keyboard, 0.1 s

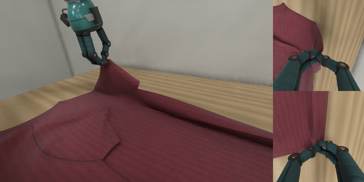R 343 168 93, 13 95 29, 41 -32 86, 0, tips 0 -3 142, 12 7 145, -12 7 145. L -109 65 333, 14 95 27, 40 -31 86, 0, tips 0 3 141, 12 -8 145, -12 -7 144. Base. Head 26 29. Camera 216, 0 48 88, 100 0 0

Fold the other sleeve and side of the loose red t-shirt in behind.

R> a1 r1 s1 i1 index 0 -1 0 L> a3 r2 s5 i1
